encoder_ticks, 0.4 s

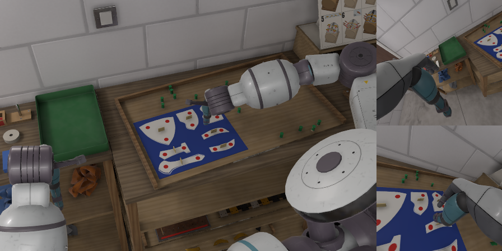R joints 148 28 -112 108 66 -85 119, 793 -43 85, 12 6 -99, 81 -58 7, 10, tips 22 36 154, 24 80 155, 8 54 92. L joints 44 86 33 111 88 -95 19, 561 562 311, 0 0 -100, -100 0 0, 119, tips 21 14 152, 30 -130 154, 6 -130 154. Torso joints 294. Base. Camera -179 544 1221, 61 -32 -72, -45 -89 1
3737,2364,768,3275,2796,1082,3405,10,22,36,154,24,80,155,8,54,92,2543,3029,2429,3308,3054,963,2260,119,21,14,152,30,-130,154,6,-130,154,294,0,0,2048

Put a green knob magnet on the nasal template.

3704,2292,768,3146,2784,1035,3551,10,22,36,154,23,79,155,8,54,93,2543,3027,2429,3308,3053,962,2260,119,21,14,152,30,-130,154,6,-130,154,294,0,0,2048
